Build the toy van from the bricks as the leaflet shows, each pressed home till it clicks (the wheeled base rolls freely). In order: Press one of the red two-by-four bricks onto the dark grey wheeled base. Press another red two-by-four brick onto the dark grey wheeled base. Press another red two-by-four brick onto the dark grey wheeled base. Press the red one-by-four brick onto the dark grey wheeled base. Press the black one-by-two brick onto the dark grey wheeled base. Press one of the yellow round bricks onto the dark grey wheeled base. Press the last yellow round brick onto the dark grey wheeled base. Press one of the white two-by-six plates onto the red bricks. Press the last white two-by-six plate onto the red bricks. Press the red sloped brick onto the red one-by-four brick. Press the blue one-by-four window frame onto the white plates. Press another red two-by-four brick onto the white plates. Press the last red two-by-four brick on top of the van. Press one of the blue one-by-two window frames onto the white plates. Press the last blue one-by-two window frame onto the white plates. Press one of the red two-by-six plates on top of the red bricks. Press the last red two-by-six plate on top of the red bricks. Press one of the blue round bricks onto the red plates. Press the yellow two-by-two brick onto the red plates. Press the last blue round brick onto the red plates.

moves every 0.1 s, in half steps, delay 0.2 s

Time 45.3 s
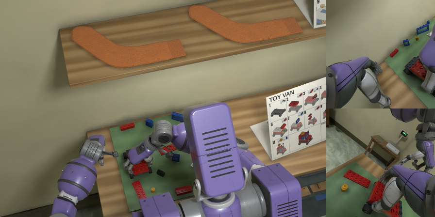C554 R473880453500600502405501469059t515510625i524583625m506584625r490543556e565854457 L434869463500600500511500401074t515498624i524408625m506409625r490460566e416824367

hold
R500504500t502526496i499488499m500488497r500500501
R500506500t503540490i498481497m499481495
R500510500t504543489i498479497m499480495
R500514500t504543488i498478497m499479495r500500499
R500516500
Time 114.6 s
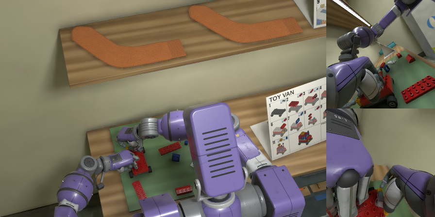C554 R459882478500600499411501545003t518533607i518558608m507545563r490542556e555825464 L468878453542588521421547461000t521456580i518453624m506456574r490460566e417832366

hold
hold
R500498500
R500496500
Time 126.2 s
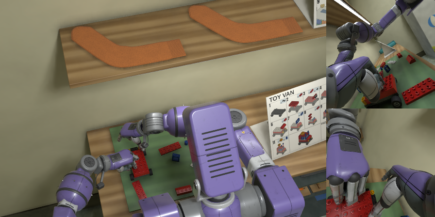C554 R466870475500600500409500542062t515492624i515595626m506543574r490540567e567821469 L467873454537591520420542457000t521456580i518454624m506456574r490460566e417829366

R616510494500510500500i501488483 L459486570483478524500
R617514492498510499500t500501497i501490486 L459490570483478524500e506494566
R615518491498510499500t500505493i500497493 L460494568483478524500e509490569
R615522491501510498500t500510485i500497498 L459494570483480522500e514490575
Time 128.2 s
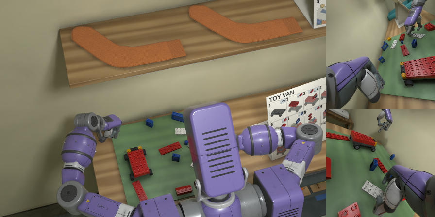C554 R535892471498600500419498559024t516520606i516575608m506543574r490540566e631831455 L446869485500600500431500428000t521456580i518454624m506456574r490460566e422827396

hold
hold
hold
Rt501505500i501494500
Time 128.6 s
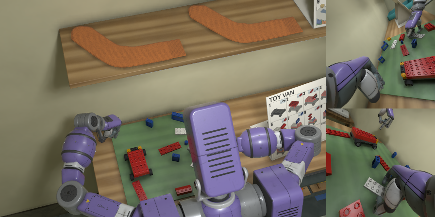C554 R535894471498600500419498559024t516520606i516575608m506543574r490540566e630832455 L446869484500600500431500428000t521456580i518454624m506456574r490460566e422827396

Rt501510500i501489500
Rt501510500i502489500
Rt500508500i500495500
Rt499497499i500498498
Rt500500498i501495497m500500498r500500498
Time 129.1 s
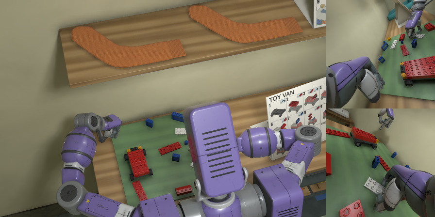C554 R535894471498600501419498559015t517525607i517567609m506543574r490540566e631832455 L446869484500600500431500428000t521456580i518454624m506456574r490460566e422827396

Rt500502497i501493496m500500497r500500497
Rt501505498i501495498m500500497
Rt500507498i501493498m500500497r500500497
Rm500500497r500500497
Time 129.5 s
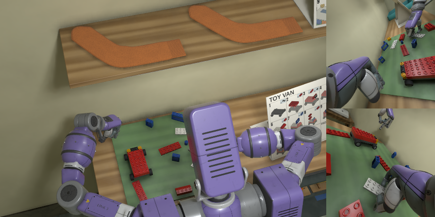C554 R535894471498600501419498559016t517524606i517567607m506544572r490540564e630832455 L446869485500600500431500428000t521456580i518454624m506456574r490460566e422827396

Ri501492497m500500497
Rt500505498m500500497r500500497
hold
R494488500500496500500m500500497r500501497
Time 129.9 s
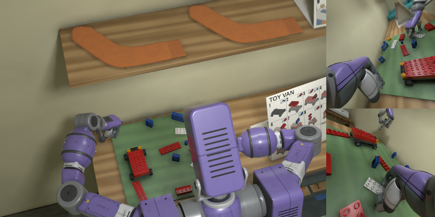C554 R535894471498600501419498559015t517525607i517567608m506544568r490540561e630832455 L446869484500600500431500428000t521456580i518454624m506456574r490460566e422827396

R486464498500486500500
R468448495500476500500m500500497r500501498
R446442491500466500500e462462533
R429448488498462501500e443464540
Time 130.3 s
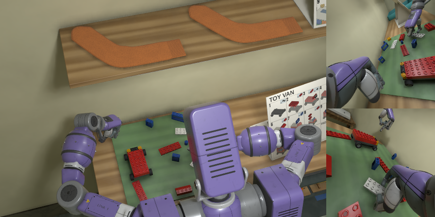C554 R532888470498600501414498551015t518525607i517567608m506544564r490541557e629829457 L446869485500600500431500428000t521456580i518454624m506456574r490460566e422827396

R418456487498460501500m500501499r500501499e432470541
R415466486498460499500e424478539
R413470485500460500500e417482535
R413474485499462502500e417484528
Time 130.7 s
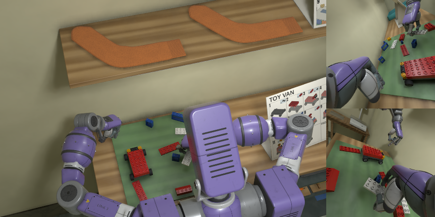C554 R516879468498600499403499525016t518525607i517567608m506544563r490542556e615823465 L446869485500600500431500428000t521456580i518454624m506456574r490460566e422827396

R409478484499460502500
R410484487500462500500
R409490484498462499500
R409496484498462499500
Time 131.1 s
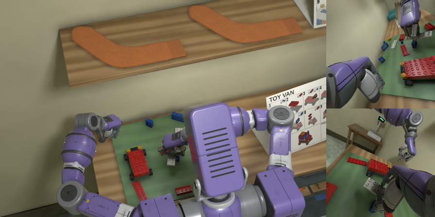C554 R500875465498600498400498501016t518525607i517567608m506545563r490542556e597820470 L446869485500600500431500428000t521456580i518454624m506456574r490460566e422827396

R407502484499466502500
R415510484501472502500
R439522489502482501500e430512490
R464524494500490500500
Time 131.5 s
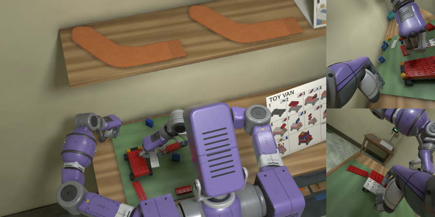C554 R481874462499600497403498476016t518525607i517567608m506545563r490542556e576824470 L446869485500600500431500428000t521456580i518454624m506456574r490460566e422827396

R485514500
hold
hold
hold
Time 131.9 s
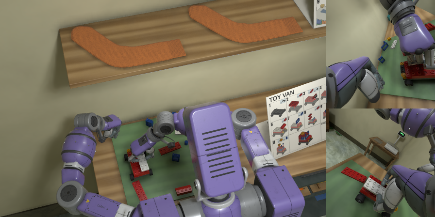C554 R475878460500600497405499469016t518525607i517567608m506545563r490542556e571825469 L446869485500600500431500428000t521456580i518454624m506456574r490460566e422827396

R500508500502502499500
R502514501505502497500
R500514500
R500510500
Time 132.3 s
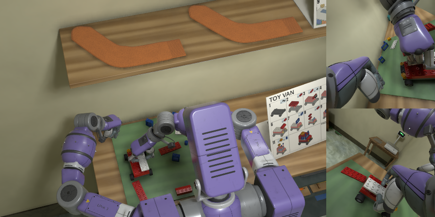C554 R475879461500600498404499470016t518525607i517567608m506545563r490542556e571825469 L446869485500600500431500428000t521456580i518454624m506456574r490460566e422827396

hold
hold
hold
Lt500499502i499495501m500500501
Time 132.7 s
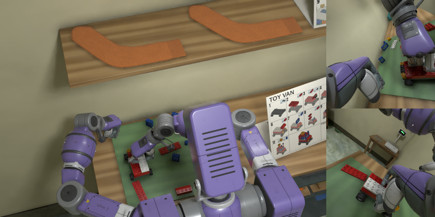C554 R475881461500600499404500470016t518525607i517567608m506545563r490542556e570826469 L446869484500600500431500428000t521456580i518454624m506456574r490460566e422827396

Lt499501517i499482505m500500512
Lt497518538i499462505m499486535
Lt495547540i503452501m499463546
Lt495551525i506462497m501443536
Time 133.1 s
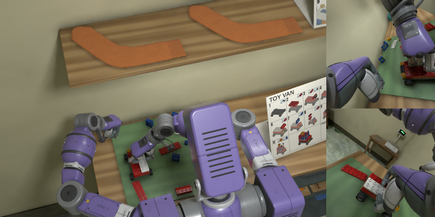C554 R475881461501600499404500470016t518525607i517567608m506545563r490542556e570826469 L446869484500600500431500428000t521456591i517444627m506457582r490460566e422827396

Lt497538506i503477496m501452516
Lt499517498i504489497m501472502
hold
Lm500496499
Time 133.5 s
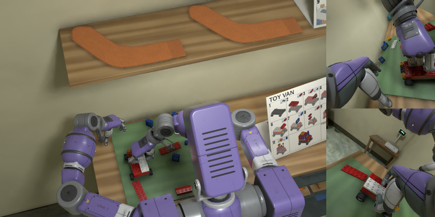C554 R475881461501600499404500470016t518525607i517567608m506545563r490542556e570826469 L446869484500600500431500428094t515508624i521398625m506400626r490460566e422827396

Li501499500
Lt500501500
Rt499505498r500501500
Rt500502499i501497499
Rt500499500i500501500r500499500
Rr500499500
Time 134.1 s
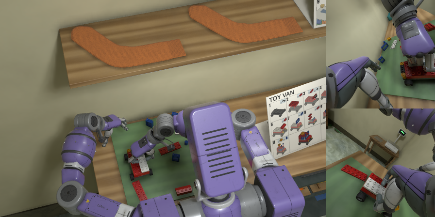C554 R475881461501600499404500470016t518525607i517567608m506545563r490543556e570826469 L446869484500600500431500428096t515512623i524395624m506394625r490460566e422827396

Rt500498500i500502500
Rt500497500i500503500
Rt499496500i499505500m500500501r500500501
Rt499496500i499506500m500499506r500499505
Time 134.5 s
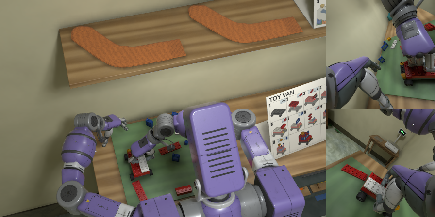C554 R475881461501600499404500471018t518523607i517568608m506545563r490542556e570826469 L446869485500600500431500428096t515512623i524395625m506394625r490460566e422827396

Rm500498507r500498507
Ri500502499m500499507r500498506
Rm500500506r500499505
R500492500r500500503
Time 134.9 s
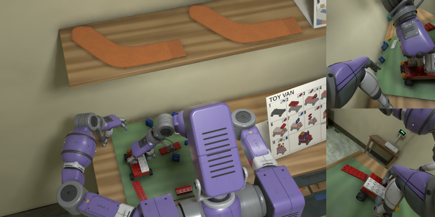C554 R475881461501600499404500471024t517519607i516575608m506543569r490540562e570826469 L446869485500600500431500428096t515512623i524395625m506394625r490460566e422827396

R500480500 Lt500497501i500502500m500502500
R508476517500508500500r500500501 L509500492500490500500t500492502i500507501m500508501
R520480539500518500500m500500501r500500501 L523500479501474498500t500487501i500512500m500513500
R534484562502528501500 L534500470502464499500t500488500m500512500
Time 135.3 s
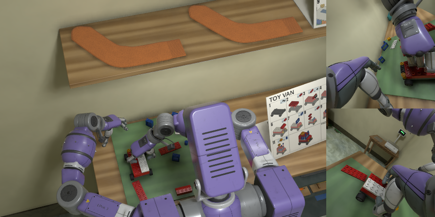C554 R475878461500600499404500471025t517519607i517575607m506543573r490540565e571824469 L446869484500600500431500427096t515511623i524398625m506395625r490460566e422827395

R541482576502534501500 L536500469502462499500t500490499i500504498m500512500
R544480587502538501500e546478507 L536500469503460497500t500490500i500506499m500512500
R545478590500540500500e546472505 L537500467503460497500t500487500i500511500m500512500
R547478590500538500500 L537498467502460499500t500487500i500513500m500512500
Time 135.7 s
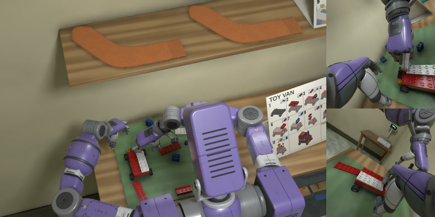C554 R482875474500600500400500491025t517519607i517575607m506543574r490540566e580821471 L453869479501600501451501413071t515496624i523408625m506411625r490460566e419826386

R544480585502536501500 L536498469502460499500i500511500m500505500
R538482577502530501500 L536498469502460499500t500498500i500505500m500505500
R531486559502518501500 L536498469502460499500t500502500i500501500m501500500
R519490537501508498500 L534500468501462498500t500492499i500504500m500506499r500500499
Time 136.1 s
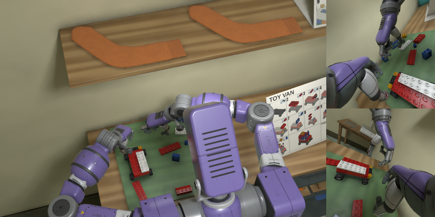C554 R492870494499600500402499520025t517519607i517575607m506543574r490540566e588817471 L461869471501600504481504402044t515482624i523424625m506423625r490460566e417825381

L536500469502460499500t500498500i500502500m500501500r499500500
R499498502 L536502469502460501500t500492499i500505499m500505499r500500499
L536502469502460501500t500502500i500499500m500499500r500500501
L536510469502466501500e510514532
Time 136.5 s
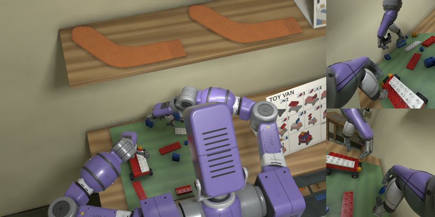C554 R494869499500600500403500524025t517519607i517575607m506543574r490540566e588817471 L468868466500600506505506400038t515479624i523426625m506426625r490460566e418827383

L535518471502474501500e512516532
L524516480500484500500
L511508491
R500500500
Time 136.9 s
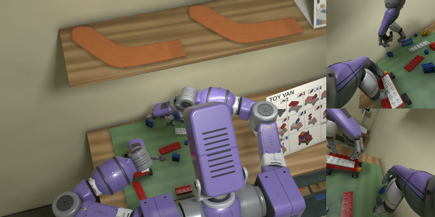C554 R495869499500600500403500524025t517519607i517575607m506543574r490540566e589817471 L475871459498600508527508404040t515480624i523425625m506426625r490460567e420831389

hold
L500500500500500500500
L501508502
L501518502
L501522502
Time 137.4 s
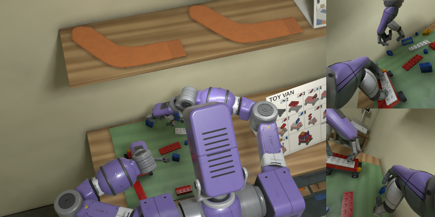C554 R495869499500600500403500524025t517519607i517575607m506543574r490540566e589817471 L475871459498600507529508405040t515480624i523425625m506426625r490460567e420831389

L500520500
L500518500
L500520500
L501528498t500501501
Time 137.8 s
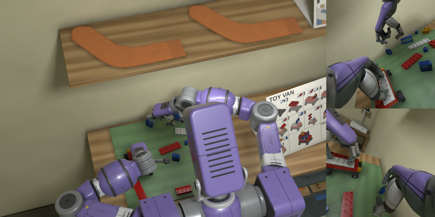C554 R495869499500600500403500524025t517519607i517575607m506543574r490540566e589817471 L476875459498600508529508405040t515480624i523425625m506426625r490460567e421833389

L501534498m500500501
L501536496t500502501m500499501
Lt500497500i500502500m500500501r500500499
L499536496t501493499i500504499m500503500r500500497
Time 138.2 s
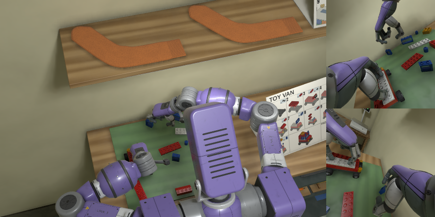C554 R495868498500600500403500524025t517519607i517575607m506543574r490540566e589817471 L476876460498600509529510405040t515480624i523425625m506425624r490460567e421833389

Lt501490499i500506500m500505500
L499534496492500498500r500500497
L499532498487500496500r500500497
L499530498484500498500t501498500r500500497
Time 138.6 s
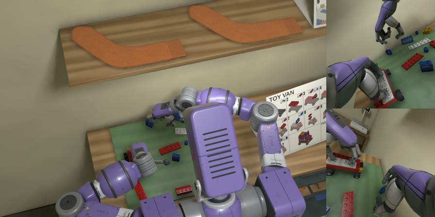C554 R495868498500600500403500524025t517519607i517575607m506543574r490540566e589817471 L476876460498600509529510405036t515475623i524423625m506427624r490460564e421833389

L499528496486500498500t500502501i500505500m500499501r500500497
Li500505500r500500497
Lt500501500i500503500r500499498
L500524494494500500500t501503501i500500501m500497501r500499500
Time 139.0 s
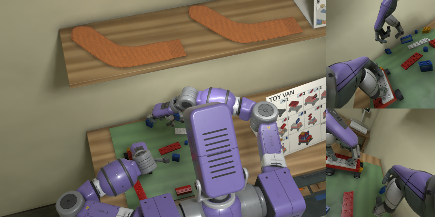C554 R495868498500600500403500524025t517519607i517575607m506543574r490540566e589817471 L476876460499600506529506404032t515475624i523426625m506429624r490459560e421833389

L500516494498500501500t500504500r500500502
L500510494499500502500r500500503
L499506496502500501500r500500503
L499504498
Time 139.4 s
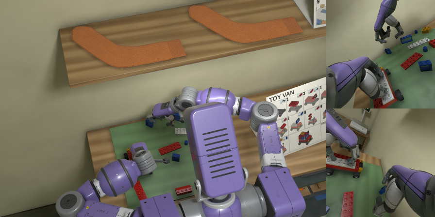C554 R495869499500600500403500524025t517519607i517575607m506543574r490540566e589817471 L476876460498600507529507404033t515475624i523426625m506429625r490459560e421833389

L499502498t500504501r500501502
L498498499m500498500
L498492499
L500482500i500499500r500500501
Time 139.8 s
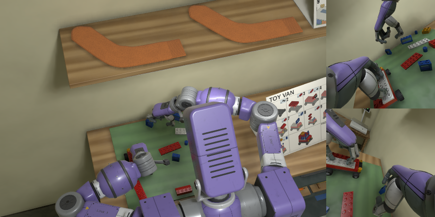C554 R495869499500600500403500524025t517519607i517575607m506543574r490540566e589817471 L476876459498600508529508405035t515478624i523426626m506428625r490459563e421833388

L500474500t500502500m500499500r500500503
L500478500
L500490500e501488504
hold
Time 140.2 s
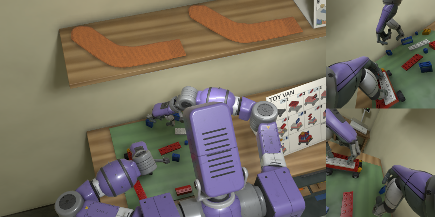C554 R495869499500600500403500524025t517519607i517575607m506543574r490540566e589817471 L475872459498600508529508404040t515481624i523426626m506426625r490460565e421832389

hold
hold
hold
L499514502499500502500
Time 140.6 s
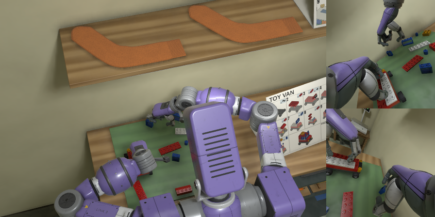C554 R495869499500600500403500524025t517519607i517575607m506543574r490540566e589817471 L476871459498600508529508405041t514481624i523425626m506425625r490460566e420831389

L499526504
L499528502
L500520500
L500516500
L498520499
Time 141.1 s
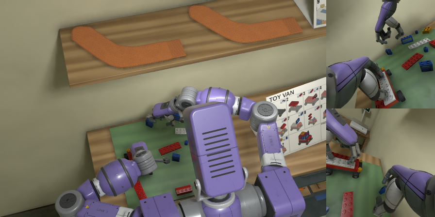C554 R495869499500600500403500524025t517519607i517575607m506543574r490540566e589817471 L475876460497600507529508404041t514481624i523425626m506425625r490460566e421833389

L498526499501500496500m501500501
L497532497501498490500t501501501
L497534495501498488500t502502501
L497534495501500488500t502503501
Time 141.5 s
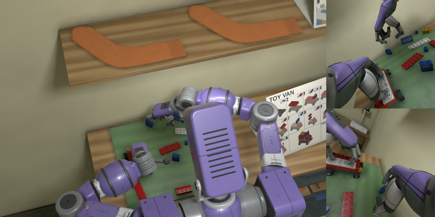C554 R495868498500600500403500524025t517519607i517575607m506543574r490540566e589817471 L475876460499600509529509405039t514479624i523425626m506424625r490460566e420833387

hold
Lt502504501
L501534498490500497500
L501532498487500496500t502505502m500501502
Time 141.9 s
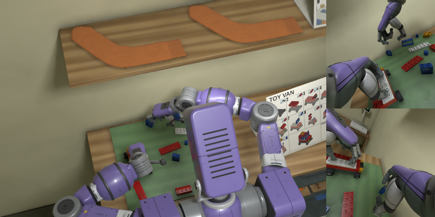C554 R495868498500600500403500524025t517519607i517575607m506543574r490540566e589817471 L475876460505599512529510405039t514479624i523425626m507425624r490460566e420832384

L501532498487498496500
hold
Lt503503500i501497500m500497503
L502530494t503502500
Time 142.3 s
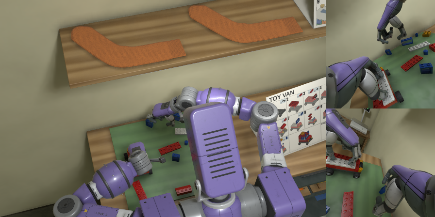C554 R495868498500600500403500524025t517519607i517575607m506543574r490540566e589817471 L475876461506600507530505405039t514482625i523428625m507428624r490460566e420832386

L502522494496500505500t503501500i501495501m500496504
L504514495499500512500m500495504
L503510497501500513500m499494504
L503506497500500508500t502500500i500501500m499493504
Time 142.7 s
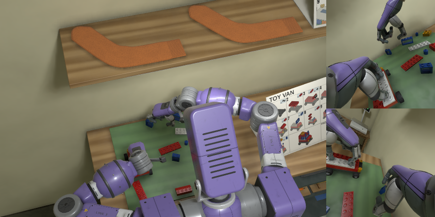C554 R495868498500600500403500524025t517519607i517575607m506543574r490540566e589817471 L475876460503600507529506405042t515483625i524424625m507429624r490460566e420833387

L501504498499500504500
L501504498m500494502
L501500498
L501492498m500495500
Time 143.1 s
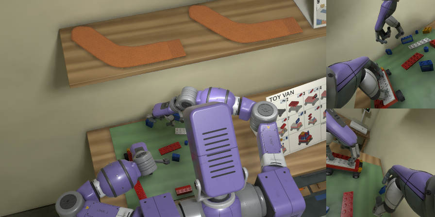C554 R495869499500600500403500524025t517519607i517575607m506543574r490540566e589817471 L475875460497600508529509405040t516481625i524424626m506426627r490460566e421833389

L500482500t501502500
L500474500t499500500m500502498
L500482500t498499500m500504498
L500492500
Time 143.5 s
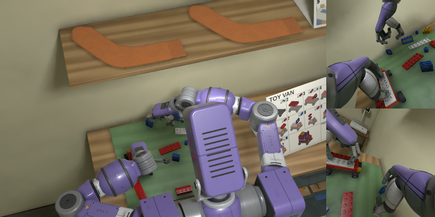C554 R495869499500600500403500524025t517519607i517575607m506543574r490540566e589817471 L475873460497600508529508405045t517482625i524425626m506421627r490460566e421832389

hold
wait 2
Lt500503501i499496501m500505498
Lt500512501i497486501m499520487
Lt500523500i496478500m499527471
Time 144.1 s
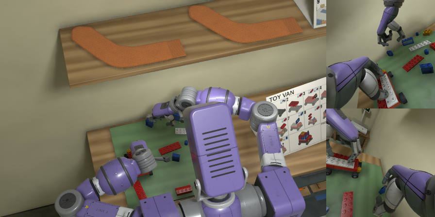C554 R495869499500600500403500524025t517519607i517575607m506543574r490540566e589817471 L475871460497600507529508405042t515482625i524425626m506425625r490460566e421832390

Lt500526498i495476498m500525456
Lt500519497i494484497m501513468
Lm501501483
Lm501500492
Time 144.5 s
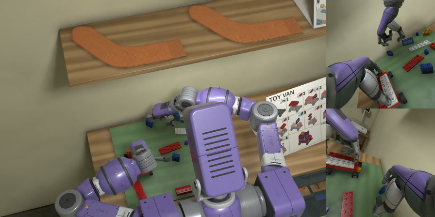C554 R495869499500600500403500524025t517519607i517575607m506543574r490540566e589817471 L475871460497600507529508405067t515509624i518397625m505457582r490460566e421832390

hold
R504498501 L500496500t500493502i499502501m500501497
R519484505 L503476503500502500500t500487501i499508501e498482508
R538466511 L508452509500504500500t500485500i499511501
